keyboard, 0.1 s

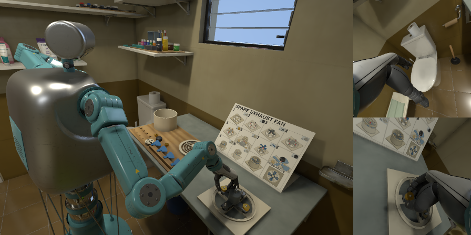R 225 586 565, 0 100 0, 100 0 -7, 23, tips 10 27 123, 25 66 125, 6 64 124. L -540 470 1222, 0 100 0, -28 0 -96, 96, tips 15 12 123, 21 -106 124, 4 -106 125. Base. Camera 627, 2 42 91, 100 -4 0

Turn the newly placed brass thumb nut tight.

R> r1 w1 q11 x1
